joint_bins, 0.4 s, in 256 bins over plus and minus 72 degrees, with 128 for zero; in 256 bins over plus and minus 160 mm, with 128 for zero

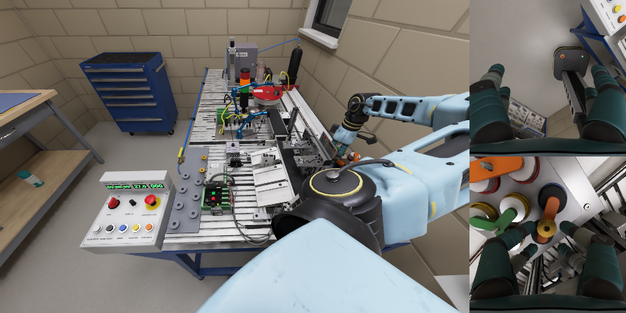R joints 57 129 -88 90 -69 68 44, 136 -679 110, 0 0 -100, -6 100 0, 30, tips 19 -23 131, 19 24 131, -19 23 131, -19 -23 131. L joints 115 72 -86 116 -70 111 -43, 379 300 305, 0 0 -100, 0 -100 0, 112, tips 19 66 131, 19 -66 131, -19 -66 131, -19 66 131. Torso joints 749. Base. Head -46 46. Camera 108 -59 570, 49 -50 -72, -72 -70 0

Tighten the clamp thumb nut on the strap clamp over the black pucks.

137 134 125 135 122 131 41 69 128 128 128 128 128 128 128 128 128 128 128 128 128 128 128 128 128 128 128 255 128 128 128 128 128 128 128 128 128 128 128 128 128 128 128 128 128 128
